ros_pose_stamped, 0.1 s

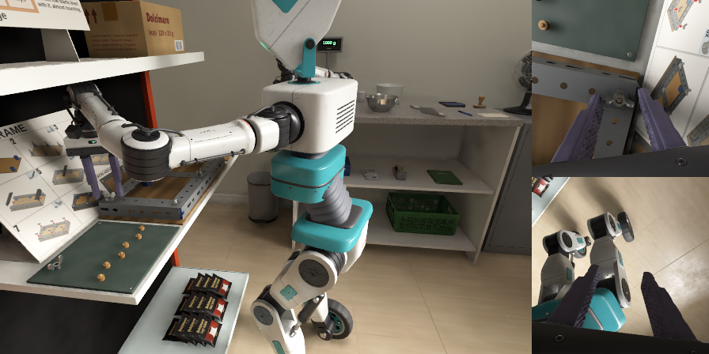R 231 -294 107, -26 14 -96, -49 -87 0, 56. L 435 466 63, 0 0 -100, 74 67 0, 47. Base. Camera -322 892 435, 47 -79 -40, -86 -51 -1
right_pose: {position: {x: 0.2312, y: -0.2939, z: 0.1070}, orientation: {x: -0.957, y: 0.251, z: 0.144, w: 0.036}}
right_gripper: {position: 0.0562}
left_pose: {position: {x: 0.4347, y: 0.4657, z: 0.0632}, orientation: {x: 0.405, y: 0.914, z: -0.001, w: 0.000}}
left_gripper: {position: 0.0473}
base: {forward: 0.0000, left: 0.0000, turn_left: 0.000}

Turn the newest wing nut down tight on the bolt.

right_pose: {position: {x: 0.2312, y: -0.2938, z: 0.1070}, orientation: {x: -0.957, y: 0.251, z: 0.144, w: 0.036}}
left_pose: {position: {x: 0.4347, y: 0.4657, z: 0.0626}, orientation: {x: 0.288, y: 0.958, z: -0.001, w: 0.000}}
left_gripper: {position: 0.0072}
